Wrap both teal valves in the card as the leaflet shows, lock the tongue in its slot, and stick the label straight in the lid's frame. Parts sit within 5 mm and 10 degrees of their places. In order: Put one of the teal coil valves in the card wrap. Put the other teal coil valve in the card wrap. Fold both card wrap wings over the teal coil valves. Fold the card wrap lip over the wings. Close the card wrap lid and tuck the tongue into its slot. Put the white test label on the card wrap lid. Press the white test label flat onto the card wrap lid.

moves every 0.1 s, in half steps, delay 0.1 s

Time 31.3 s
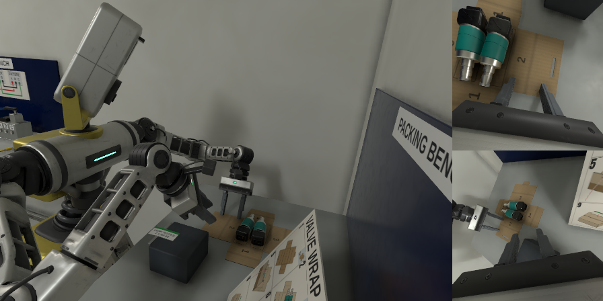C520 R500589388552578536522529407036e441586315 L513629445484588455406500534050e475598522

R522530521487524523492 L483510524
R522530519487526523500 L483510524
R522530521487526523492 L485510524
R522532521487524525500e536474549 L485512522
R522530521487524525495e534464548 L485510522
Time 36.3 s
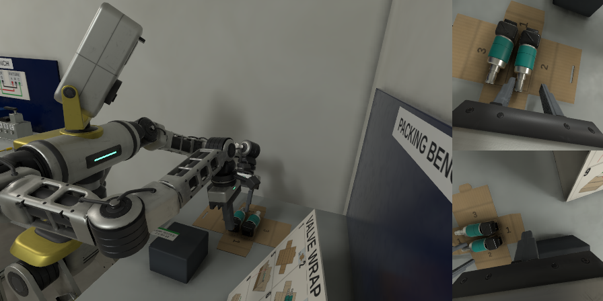C520 R512607399516598494465500406000e463568344 L520624451485588455405500532051e477596522

R502510498 L514448514502498500495
R504512497 L515464512504486500500
R504514497 L515484512506472503493
R504516498 L515496512506466503500
R504518498 L517500512508466503495
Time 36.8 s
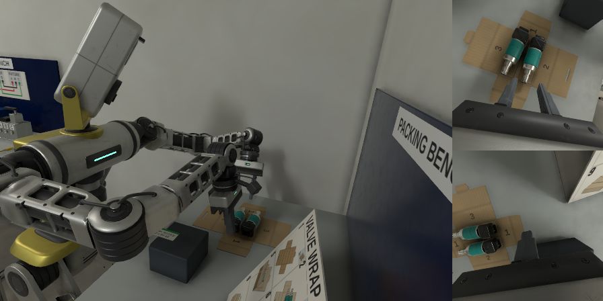C520 R513611398516598494465500406000e463570344 L525615455492590456401498514041e479591523

R504522498 L516502514507464505500
R504524497 L516502514508464503496e495498505
R502522498 L516502516508464503500e496500503
R502518498 L516500514508464503495
R502518498 L516500516508464503500
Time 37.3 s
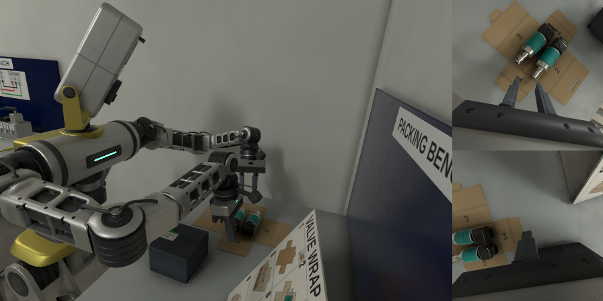C520 R514617398516598494465500406000e462573344 L529615459503593462402494480027e478590525

R502520498 L516502516508464503496
R502520500 L516502516508464503500
R502520500 L516502514508464503495
R500518500 L514502516508466503500
R500518500500498500500 L514502516505466505496
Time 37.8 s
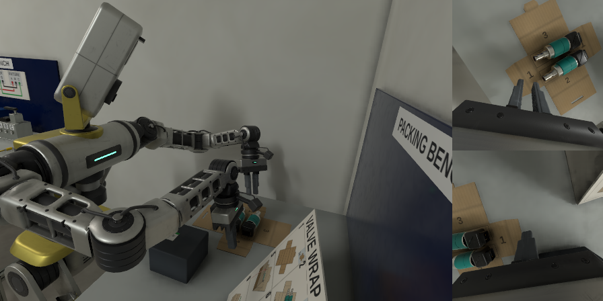C520 R514622398516598494465500406000e462576344 L534616463511595471415494448018e478589525

R500520500 L516500516507464505500
R500520500 L516500516508464503496
R502516500 L514502516508464503500
R502514500 L512504516508464503497
R500512500 L510506513508464503500
